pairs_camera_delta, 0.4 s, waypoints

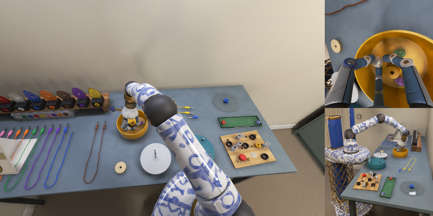R -198 115 797, -20 84 51, 46 -38 81, 24, tips 0 -19 147, 16 10 146, -20 12 146. Base. Head 19 52. Camera 752, 0 -61 -79

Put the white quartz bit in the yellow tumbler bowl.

position x=+0 y=+12 z=+15 rotation rx=+0.2 ry=+0.0 rz=+0.1 grip=-15 thumb thumb_x=+0 thumb_y=+1 thumb_z=-1 index index_x=-1 index_y=-1 index_z=-1 middle middle_x=+2 middle_y=-1 middle_z=-1 | base forward=+0 left=+0 turn_left=+0.0
